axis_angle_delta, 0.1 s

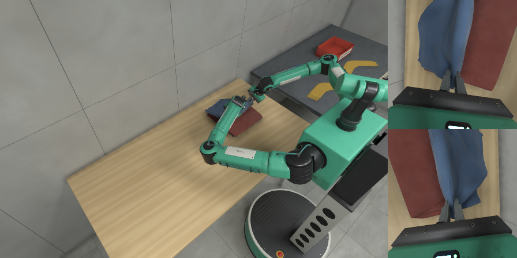R 658 -153 107, 37 17 -91, 93 1 38, 10. L 654 43 105, 38 -15 -91, -93 -1 -38, 11. Base. Camera -88 921 1287, 51 -41 -76, -63 -77 -1

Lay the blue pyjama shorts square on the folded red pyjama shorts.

right position: -1.6 0.0 -1.2; rotation: 0.09 0.88 0.47 0.1; gripper: 0.5
left position: -1.6 0.0 -1.3; rotation: 0.84 0.54 0.06 0.1; gripper: 0.7
base: 0.0 0.0 0.0
